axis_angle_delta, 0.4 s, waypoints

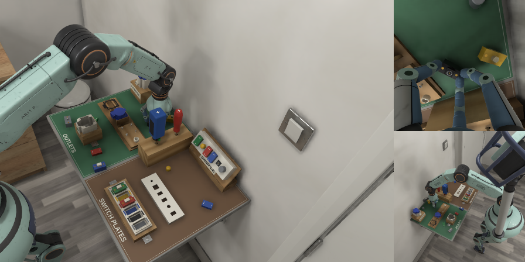R 572 190 827, 0 0 -100, 63 -77 0, 27, tips 0 -46 147, 8 6 147, -7 5 146. Base. Camera 164 -578 1776, 42 53 -74, 86 -49 14

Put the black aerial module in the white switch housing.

position: -2.1 -0.8 4.6; gripper: 1.2; thumb: 0.0 1.0 -0.1; index: -0.4 -0.7 -0.4; middle: 0.4 -0.6 -0.3
